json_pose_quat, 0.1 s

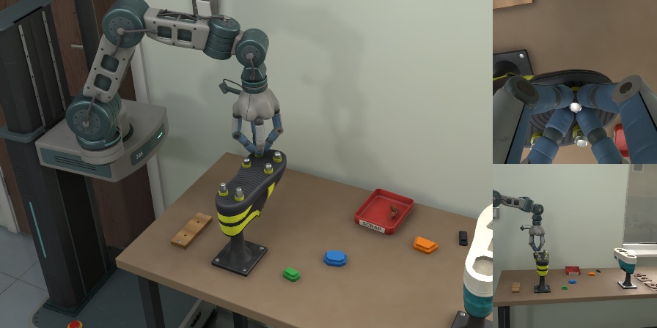R 541 -26 227, 1 0 -100, 85 52 1, 12, tips 0 -15 157, 16 0 157, 0 16 157, -15 0 157. Base. Camera 1162 -1353 1157, -37 74 -56, 91 41 -5
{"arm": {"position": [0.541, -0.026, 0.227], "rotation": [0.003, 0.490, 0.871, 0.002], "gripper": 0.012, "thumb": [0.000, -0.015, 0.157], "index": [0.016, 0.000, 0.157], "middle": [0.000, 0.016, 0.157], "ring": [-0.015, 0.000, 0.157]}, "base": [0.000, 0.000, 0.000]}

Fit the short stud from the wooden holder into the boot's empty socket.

{"arm": {"position": [0.541, -0.026, 0.226], "rotation": [0.003, 0.690, 0.724, 0.001], "gripper": 0.000, "thumb": [0.000, -0.012, 0.156], "index": [0.010, 0.000, 0.154], "middle": [0.000, 0.009, 0.154], "ring": [-0.009, 0.000, 0.154]}}
